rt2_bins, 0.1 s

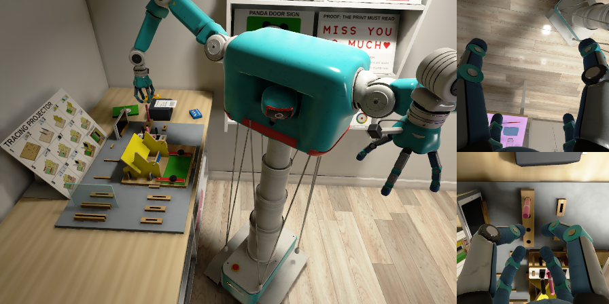R 111 -686 182, -1 1 -100, 15 99 1, 30, tips 0 -21 123, 22 0 123, 0 22 124, -22 0 124. L 264 390 464, 0 0 -100, 0 -100 0, 126, tips 0 73 123, 73 0 123, 0 -73 123, -73 0 123. Base. Camera 829 377 862, -61 -47 -63, -62 78 2

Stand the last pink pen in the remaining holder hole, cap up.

0 127 126 128 128 128 128 194 128 128 128 128 128 128 128 128 128 128 128 128 128 128 128 128 128 128 0 128 128 128 128 128 128 128 128 128 128 128 128 128 128 128
